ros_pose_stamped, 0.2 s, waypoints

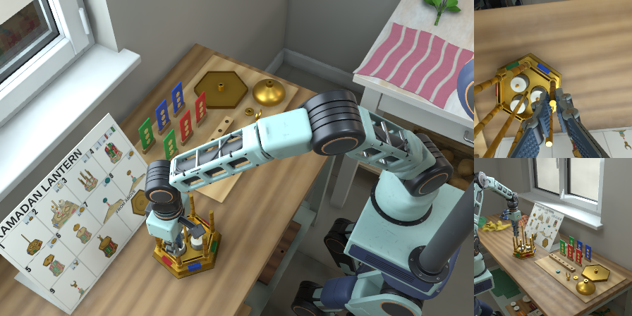R 456 366 144, 0 0 -100, -16 99 0, 10. Base. Camera 70 757 1242, 29 -51 -81, -87 -50 1
pose: {position: {x: 0.4561, y: 0.3661, z: 0.1440}, orientation: {x: 0.080, y: -0.997, z: -0.002, w: 0.000}}
gripper: {position: 0.0103}
base: {forward: 0.0000, left: 0.0000, turn_left: 0.000}

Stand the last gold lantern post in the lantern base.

pose: {position: {x: 0.4561, y: 0.3661, z: 0.1400}, orientation: {x: 0.075, y: -0.997, z: 0.000, w: -0.001}}
gripper: {position: 0.0255}
base: {forward: 0.0002, left: 0.0000, turn_left: 0.001}
